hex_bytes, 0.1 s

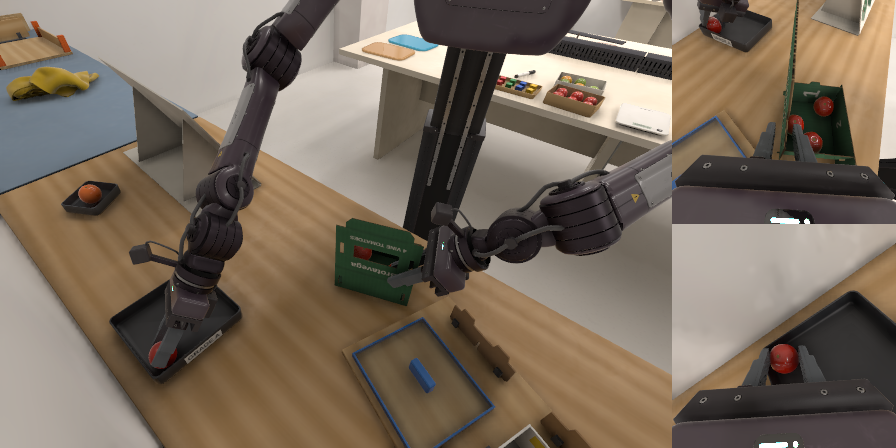R -274 540 264, -44 71 -55, -43 37 82, 40. L 120 487 384, -67 71 21, 30 0 95, 24. Base. Camera 1373, 1 69 72, 100 -2 0

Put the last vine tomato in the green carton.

800800800800800800A48800800800800800800C82800800800
